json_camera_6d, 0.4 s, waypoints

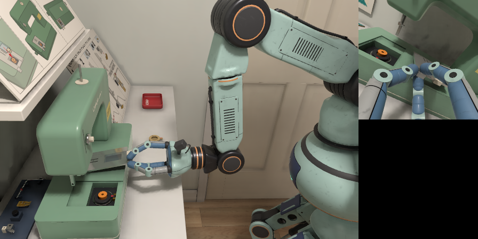R -119 108 729, -99 4 -13, -13 -51 85, 6, tips 0 -8 146, 10 6 147, -11 6 146. Base. Camera 576, 5 -85 -52
{"arm": {"position": [-0.119, 0.108, 0.729], "rotation": [0.031, -0.859, -0.510, -0.134, -0.510, 0.850], "gripper": 0.006, "thumb": [0.000, -0.008, 0.146], "index": [0.010, 0.006, 0.147], "middle": [-0.011, 0.006, 0.146]}, "base": [0.000, 0.000, 0.000]}

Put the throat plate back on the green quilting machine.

{"arm": {"position": [-0.119, 0.106, 0.728], "rotation": [0.040, -0.860, -0.509, -0.134, -0.510, 0.850], "gripper": 0.000, "thumb": [0.000, -0.003, 0.143], "index": [-0.002, 0.002, 0.140], "middle": [-0.001, 0.002, 0.141]}, "base": [0.000, 0.000, 0.000]}
